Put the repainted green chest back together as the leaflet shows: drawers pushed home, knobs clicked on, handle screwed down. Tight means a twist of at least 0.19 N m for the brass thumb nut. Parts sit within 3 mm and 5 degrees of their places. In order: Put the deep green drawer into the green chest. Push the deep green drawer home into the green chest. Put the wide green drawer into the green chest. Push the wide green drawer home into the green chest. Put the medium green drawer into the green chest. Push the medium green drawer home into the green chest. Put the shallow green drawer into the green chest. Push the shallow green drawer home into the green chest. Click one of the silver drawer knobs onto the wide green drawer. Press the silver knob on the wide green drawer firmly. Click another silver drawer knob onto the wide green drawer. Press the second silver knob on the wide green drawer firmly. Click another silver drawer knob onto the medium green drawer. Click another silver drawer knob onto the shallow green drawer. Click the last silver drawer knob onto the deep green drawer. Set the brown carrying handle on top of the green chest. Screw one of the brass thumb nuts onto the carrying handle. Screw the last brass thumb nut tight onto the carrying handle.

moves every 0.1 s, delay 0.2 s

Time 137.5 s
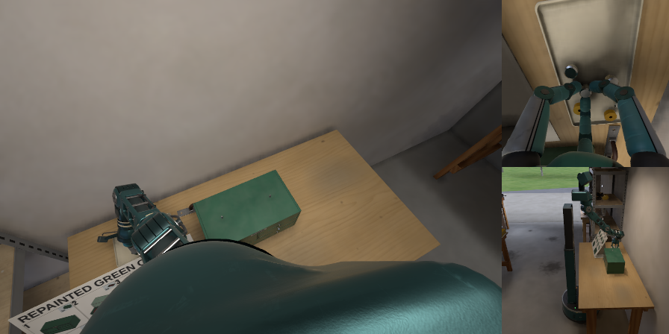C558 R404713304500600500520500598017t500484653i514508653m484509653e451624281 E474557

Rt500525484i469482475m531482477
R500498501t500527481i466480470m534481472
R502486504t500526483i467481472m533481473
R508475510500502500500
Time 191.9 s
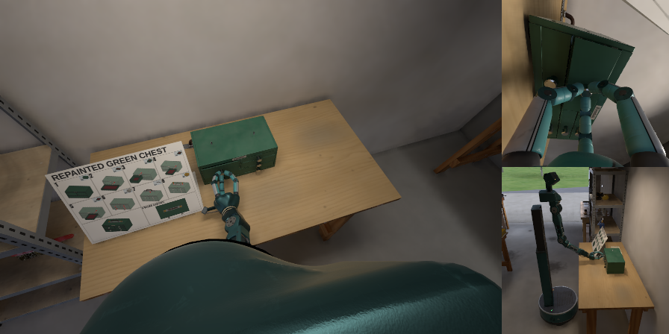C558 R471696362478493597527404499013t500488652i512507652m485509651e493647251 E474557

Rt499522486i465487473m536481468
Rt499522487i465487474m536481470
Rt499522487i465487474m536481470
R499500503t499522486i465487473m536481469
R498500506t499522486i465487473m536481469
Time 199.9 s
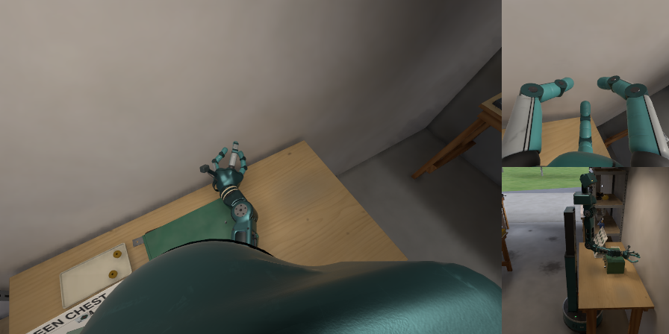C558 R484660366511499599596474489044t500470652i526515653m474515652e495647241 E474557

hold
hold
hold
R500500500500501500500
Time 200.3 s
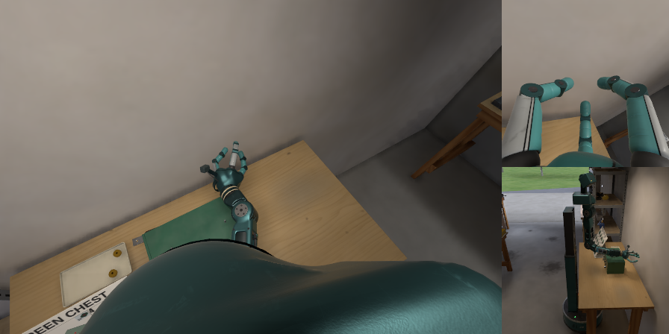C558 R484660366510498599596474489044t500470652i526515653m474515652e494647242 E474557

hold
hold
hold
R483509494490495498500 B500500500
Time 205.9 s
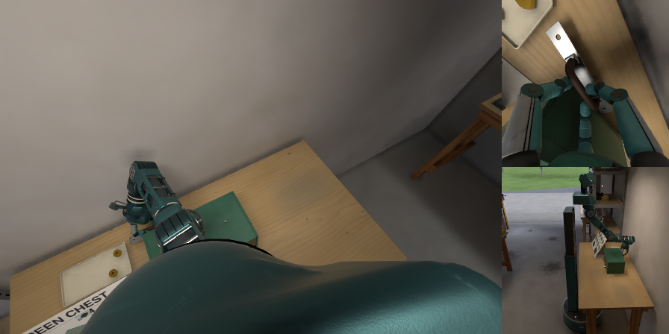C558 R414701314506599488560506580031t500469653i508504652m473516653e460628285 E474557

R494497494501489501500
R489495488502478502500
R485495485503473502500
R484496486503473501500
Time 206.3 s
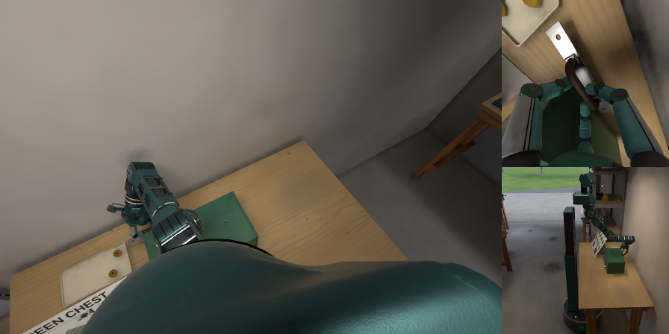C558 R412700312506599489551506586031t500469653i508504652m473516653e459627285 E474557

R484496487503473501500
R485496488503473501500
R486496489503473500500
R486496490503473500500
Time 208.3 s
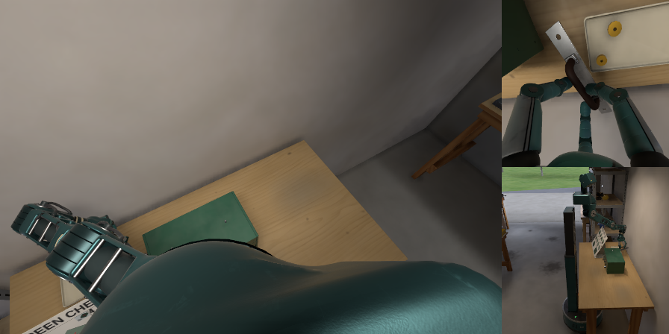C558 R386690301497599514400496506031t500469653i508504652m473516653e428608269 E474557

R497488511503473498500
R501486512503473497500
R508483513504474496500
R516481514504474496500
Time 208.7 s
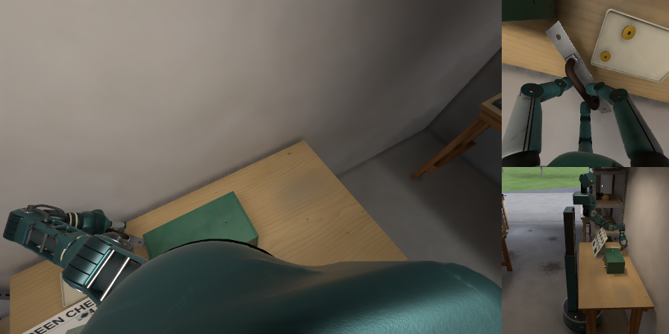C558 R385686304494599516404499471031t500469653i508504652m473516653e431614267 E474557

R527478512504475495500
R537475510504477495500
R546474506504480495500
R552475502503483496500
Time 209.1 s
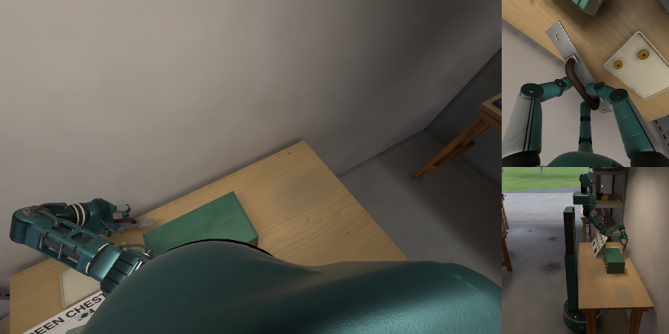C558 R393677310494598519422507438031t500469653i508504652m473516653e442626263 E474557

R555477497502486497500
R556480493501489497500
R556484490500491498500
R556487488499493499500
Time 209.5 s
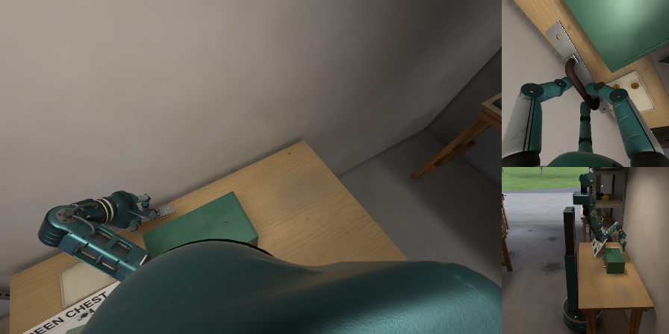C558 R415667310494598521439513422031t500469653i508504652m473516653e460638258 E474557

R556489487498495499500
R557491486498496499500
R556493483497497500500
R554495482497499500500
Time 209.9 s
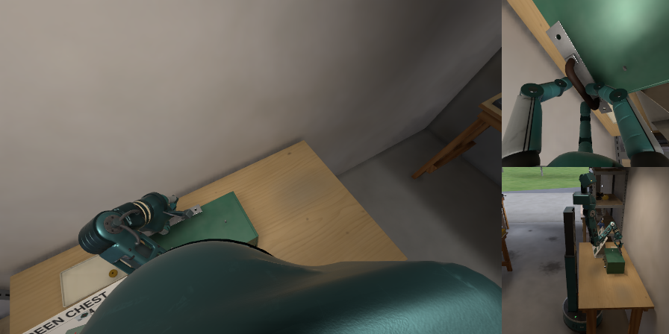C558 R439662305494598519447513416031t500469653i508504652m473516653e477645252 E474557

R540502486497500500500
R522510492
R508510497
hold
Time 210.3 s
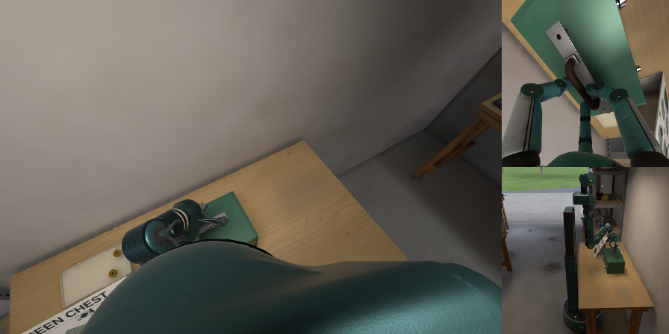C558 R459662299493599515448509415031t500469653i508504652m473516653e492647243 E474557

hold
hold
hold
R500504499502500500500
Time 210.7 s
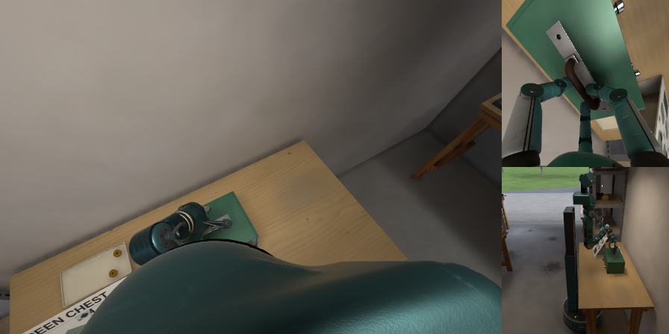C558 R460664298493599515448509415031t500469653i508504652m473516653e496647240 E474557

R499508500503500500500
R499510500
R500509500
R500509500
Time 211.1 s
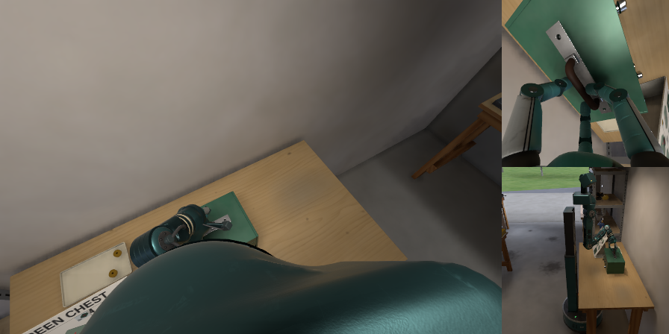C558 R460667298493598517448511415031t500469653i508504652m473516653e498647238 E474557

R500509500
R500506500
hold
hold
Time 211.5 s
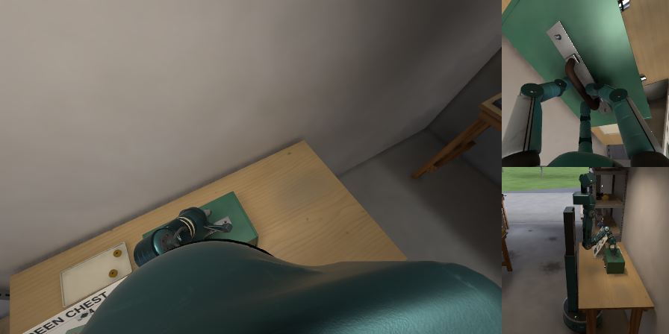C558 R460670298493598517448511415031t500469653i507504652m473516652e499647237 E474557

Rt500501500i498499499m501499500
R500500500t500501500i499500500m501500500
Rt500499500i501500500m499501500
Rt500498500i500500499m498501500
R500500500t500497500i501501499m497502500
R499499501t500496500i502501499m497502500
R499497502t500495500i503502500m496502500
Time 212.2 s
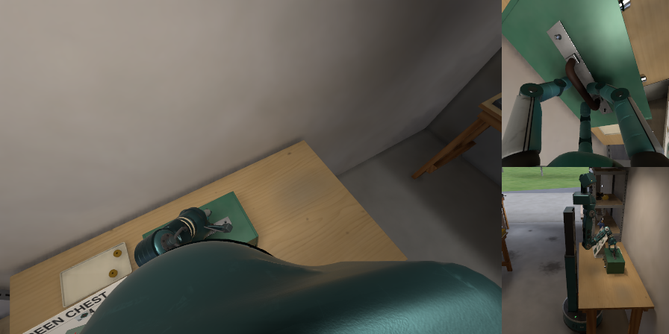C558 R460670298493598517448511415035t500467653i510506653m471517653e499647237 E474557

R499494501t500498500m499501500
R498484498500500501500t500501500m501499500
R493476494501500503500t500504500m503498500
R475482486502501510500t500505500i505503500m504498500
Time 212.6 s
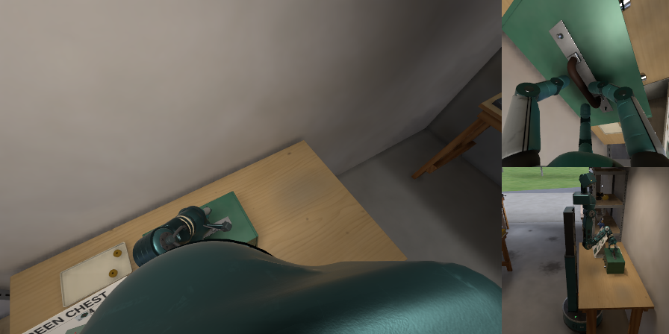C558 R459667299493598517448511415042t500463653i513507652m469518653e498647238 E474557

R455494480503502517500i510506500m504498500
R443503484501506521500t500502499i513508500
R439508493499511522500
R438513505496516521500
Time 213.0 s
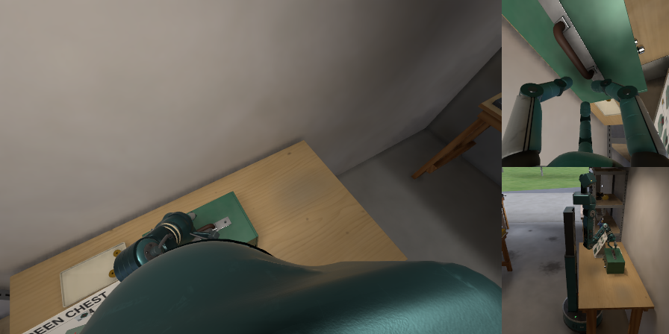C558 R446663293477595521445505417040t500468653i519511652m472516653e496647240 E474557

R439516514494519520500
R443518521493522518500
R447519524491524515500t500501500
R452520525490525513500
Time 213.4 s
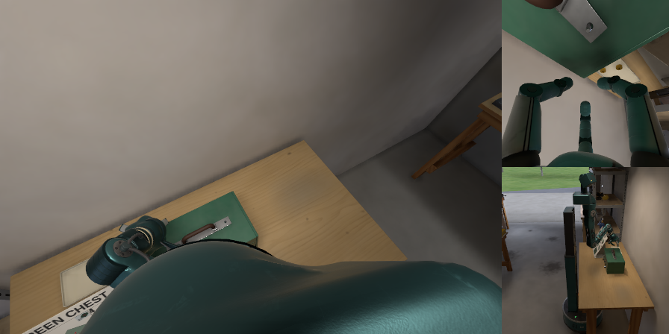C558 R420668296456586524428482433045t500469652i527515652m473515653e487647245 E474557

R456521523489526511500
R461521519489527510500
R465520514488527508500
R471519508488526507500
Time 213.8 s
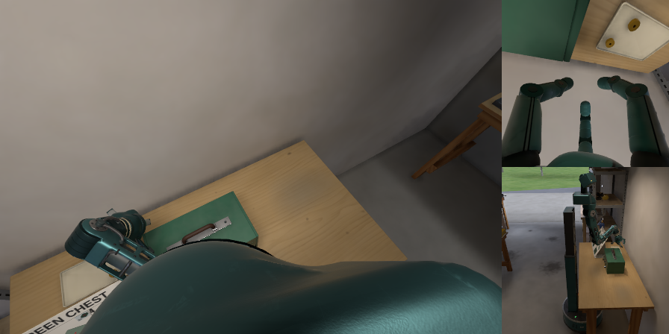C558 R398677306451582530414459471045t500470652i527515652m473515653e467642255 E474557

R477517502488526506500
R482516497488527505500
R486514494488527505500
R489514492489527504500
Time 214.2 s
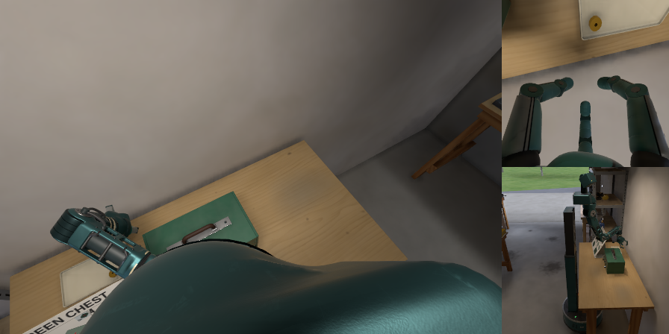C558 R388684308455583534414450508045t500470652i527515652m473515653e458638259 E474557

R492513490489527503500
R493513488489527502500
R495513486489527501500
R496513485488527500500
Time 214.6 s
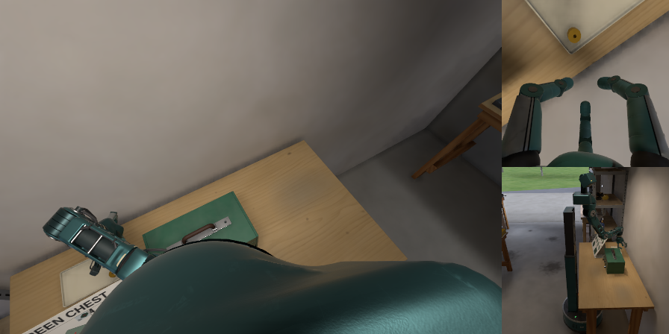C558 R384690304465587536428451548045t500470652i527515652m473515653e451633262 E474557

R496512485488527500500
R497512484489528500500
R498512483489528500500
R498511482488527500500
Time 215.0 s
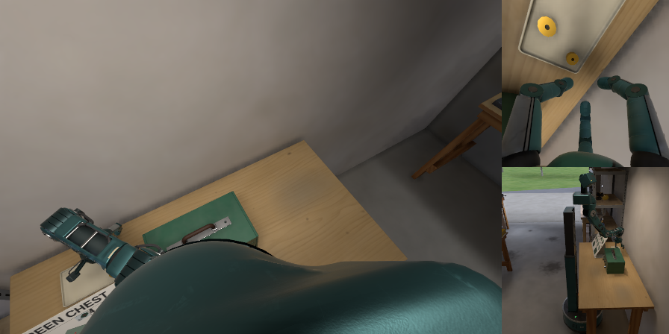C558 R383696298479592533454461580045t500470652i527515652m473515653e446629264 E474557

R498511481488527500500
R498512481489527500500
R498511481489527500500
R499511481488527500500
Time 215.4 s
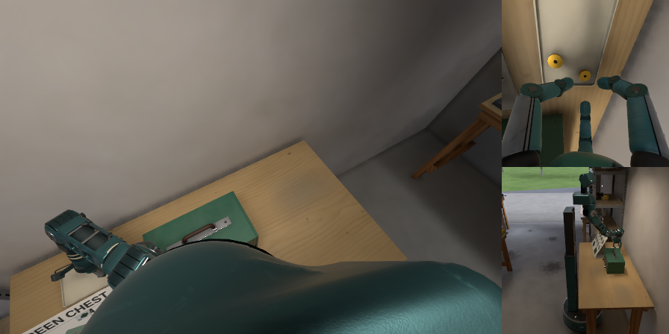C558 R382702288493597522495478597045t500470652i527515652m473515653e443626265 E474557

R500511481488527500500
R500511481488527500500
R500511482489525500500
R500507489493515500500
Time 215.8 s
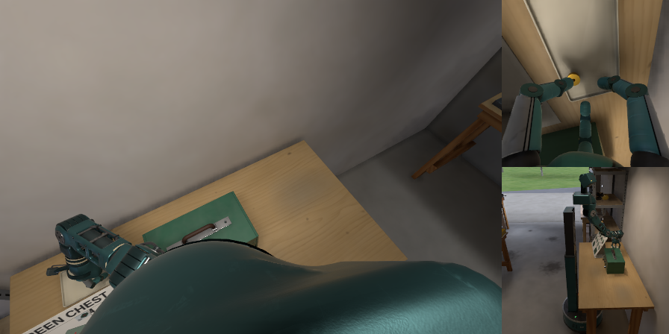C558 R382706281499600508530492595045t500470652i527515652m473515653e444627265 E474557

R500502496
hold
R500500500500500500500
hold
hold
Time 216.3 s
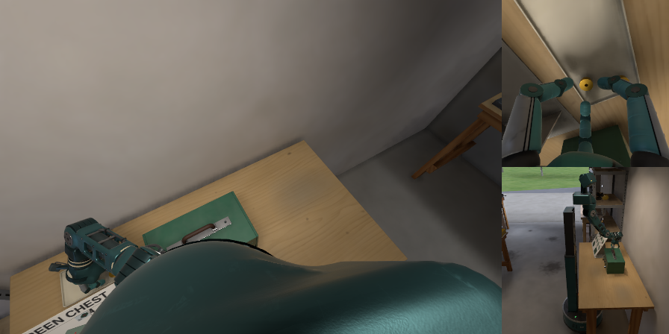C558 R382708276500600500547500588045t500470652i527515652m473515653e446629265 E474557

R501507501t500502500i498499500m503498500
R501514501t500504500i496498500m505497500
R501515501t500504500
R500512501t500504500i496498500m505497500
Rt500504500i496498500m505497500
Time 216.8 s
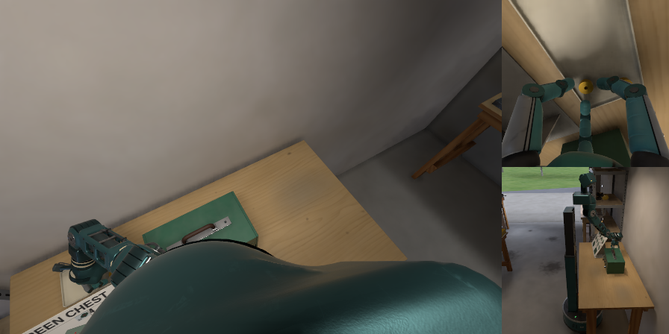C558 R382713277500600500547500588037t500473652i524514652m477513653e444626266 E474557

R500502500t500504500i496498500m505497500
Rt500504500i496498500m505497500
Rt500504500i496498500m505497500
Rt500504500i496498500m505497500
